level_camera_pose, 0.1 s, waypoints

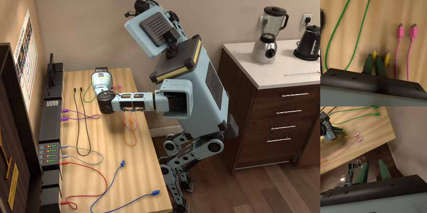R -107 863 1899, -14 99 0, 0 0 100, 31. L -304 1163 1695, -3 94 35, 99 0 10, 10. Base. Camera 1184, 3 59 80, 100 -5 0
R473716725486599500500500600031 L424791674497594535599500510010 B500500500

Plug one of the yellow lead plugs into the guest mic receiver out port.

R473715725486599501501499600031 L424782672496594535600500510000
